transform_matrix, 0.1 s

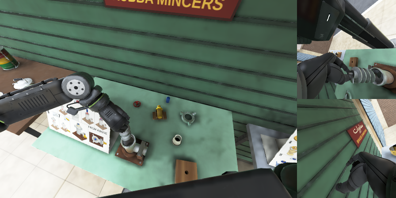R 307 -672 619, 94 -26 -23, -27 -96 0, 37, tips 13 5 105, 13 73 105, 5 37 63, -8 34 55, -18 33 50. L 326 53 286, 17 -28 -94, 85 53 0, 0, tips 14 -32 105, 14 -48 106, 5 -38 53, -8 -36 47, -18 -35 42. Base. Head -8 52. Camera 126 -12 688, 61 -9 -79, -14 -99 0
right matrix: 0.218 -0.267 0.939 0.307 -0.060 -0.964 -0.261 -0.672 0.974 0.001 -0.226 0.619; gripper: 0.037; thumb: 0.013 0.005 0.105; index: 0.013 0.073 0.105; middle: 0.005 0.037 0.063; ring: -0.008 0.034 0.055; little: -0.018 0.033 0.050
left matrix: -0.499 0.850 0.170 0.326 0.801 0.527 -0.283 0.053 -0.330 -0.005 -0.944 0.286; gripper: 0.000; thumb: 0.014 -0.032 0.105; index: 0.014 -0.048 0.106; middle: 0.005 -0.038 0.053; ring: -0.008 -0.036 0.047; little: -0.018 -0.035 0.042
base: 0.000 0.000 0.000
head: -0.143 0.902

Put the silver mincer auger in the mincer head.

right matrix: 0.218 -0.268 0.938 0.307 -0.060 -0.963 -0.261 -0.672 0.974 0.001 -0.226 0.619; index: 0.013 0.074 0.105; middle: 0.004 0.037 0.062; little: -0.018 0.033 0.051
left matrix: -0.504 0.846 0.171 0.328 0.801 0.532 -0.273 0.056 -0.322 -0.001 -0.947 0.263; gripper: 0.001; thumb: 0.015 -0.041 0.102; index: 0.015 -0.040 0.102; ring: -0.009 -0.036 0.046; little: -0.018 -0.034 0.043
